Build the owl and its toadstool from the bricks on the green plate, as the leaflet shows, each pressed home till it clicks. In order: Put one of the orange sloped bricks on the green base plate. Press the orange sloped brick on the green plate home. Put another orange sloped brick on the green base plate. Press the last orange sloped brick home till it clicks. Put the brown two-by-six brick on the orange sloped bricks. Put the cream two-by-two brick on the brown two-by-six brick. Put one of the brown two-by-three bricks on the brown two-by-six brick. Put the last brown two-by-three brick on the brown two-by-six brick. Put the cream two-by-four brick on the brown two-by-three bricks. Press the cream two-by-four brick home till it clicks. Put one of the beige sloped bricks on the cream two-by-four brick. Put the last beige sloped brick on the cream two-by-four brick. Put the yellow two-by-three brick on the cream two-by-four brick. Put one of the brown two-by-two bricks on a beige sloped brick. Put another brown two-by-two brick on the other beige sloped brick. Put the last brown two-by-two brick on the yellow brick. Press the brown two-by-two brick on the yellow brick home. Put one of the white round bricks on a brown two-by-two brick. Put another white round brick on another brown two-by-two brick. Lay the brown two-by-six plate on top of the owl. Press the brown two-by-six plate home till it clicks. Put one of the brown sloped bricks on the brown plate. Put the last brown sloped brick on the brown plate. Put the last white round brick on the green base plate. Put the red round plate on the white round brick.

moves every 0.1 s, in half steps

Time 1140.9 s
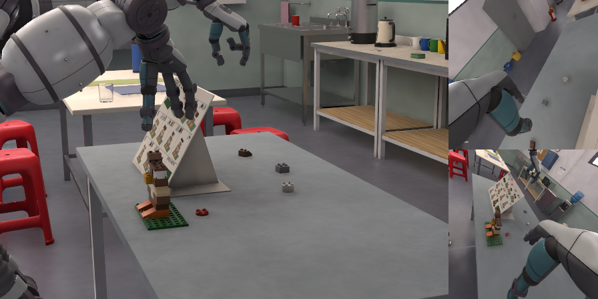C514 R468571612500600500543500590119t521486652i530630654m506630655e366566557 L504561787503599513403500526027t521475653i522409654m509446592e400519871

hold
hold
hold
hold
hold
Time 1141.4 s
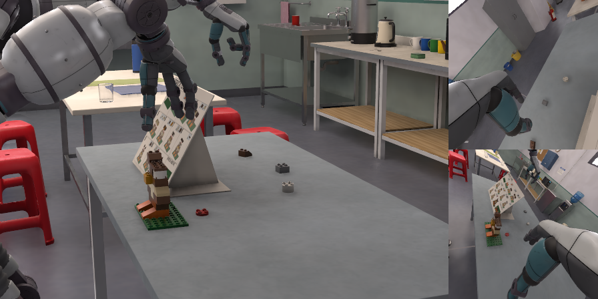C514 R468571612500600500543500590119t521486652i530630654m506630655e366566557 L504561787503599513403500526027t521475653i522409654m509446592e400519871

hold
hold
L505528520498506501500
L511556542496514500500
L516584563496520500500
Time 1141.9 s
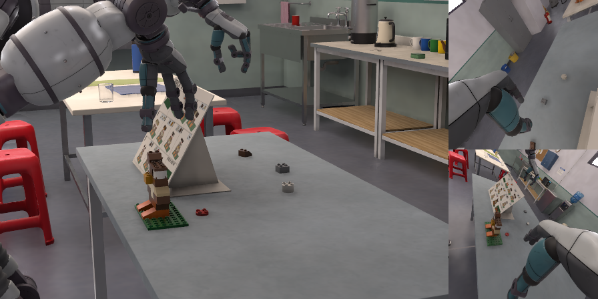C514 R468571611500600500543500590119t521486652i530630654m506630655e366566557 L506568792504599512405500532027t521475653i522409654m509446592e397523873

L518598573494522501500e457542521
L520610577495524503500e460540519
L521610578494526501500e466542513
L521612578494526501500e475548505
L522608580494526501500e486546499
